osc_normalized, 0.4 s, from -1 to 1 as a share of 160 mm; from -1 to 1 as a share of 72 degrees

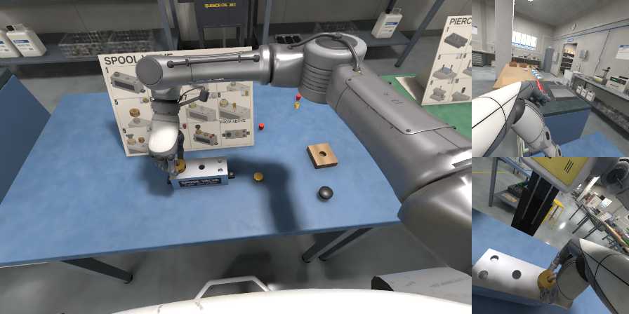R 471 121 84, 0 -1 -100, -97 26 -1, 20, tips 14 24 134, 17 73 135, 7 47 76, -11 43 69. L 413 516 329, 75 6 -66, -7 -98 -17, 104, tips 9 10 133, 25 -112 135, 6 -113 135, -11 -113 131. Base. Head -6 54. Camera 127 -2 577, 58 -6 -81, -10 -100 0

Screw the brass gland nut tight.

[0.011, 0.008, -0.005, 0.001, -0.001, -0.581, 0.90, 0.000, 0.000, 0.000, 0.000, 0.000, 0.000, 0.001, 0.003, -0.032, 0.000, 0.007, -0.025, -0.001, -0.006, 0.003, 0.000, 0.000, 0.000, -1.00, 0.000, 0.000, 0.000, 0.000, 0.000, 0.000, 0.000, 0.000, 0.000, 0.000, 0.000, 0.000, 0.000, 0.000, 0.000, 0.000, 0.000]
